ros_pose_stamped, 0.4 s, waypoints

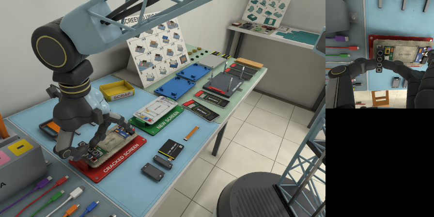R 858 133 867, -4 -6 -100, -63 -78 7, 10, tips 0 -18 158, 30 117 163, 0 15 160, -30 116 163. Camera 740 554 1285, -12 -82 -56, -99 7 10
pose: {position: {x: 0.8578, y: 0.1326, z: 0.8670}, orientation: {x: 0.942, y: -0.333, z: -0.011, w: 0.036}}
gripper: {position: 0.0097}
thumb: {thumb_x: 0.0000, thumb_y: -0.0178, thumb_z: 0.1580}
index: {index_x: 0.0303, index_y: 0.1168, index_z: 0.1632}
middle: {middle_x: 0.0000, middle_y: 0.0152, middle_z: 0.1599}
ring: {ring_x: -0.0303, ring_y: 0.1159, ring_z: 0.1634}

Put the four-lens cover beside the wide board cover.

pose: {position: {x: 0.7552, y: 0.1772, z: 0.8648}, orientation: {x: 0.942, y: -0.333, z: -0.011, w: 0.037}}
gripper: {position: 0.0079}
thumb: {thumb_x: 0.0000, thumb_y: -0.0171, thumb_z: 0.1571}
index: {index_x: 0.0303, index_y: 0.1170, index_z: 0.1628}
middle: {middle_x: 0.0000, middle_y: 0.0142, middle_z: 0.1596}
ring: {ring_x: -0.0303, ring_y: 0.1164, ring_z: 0.1635}
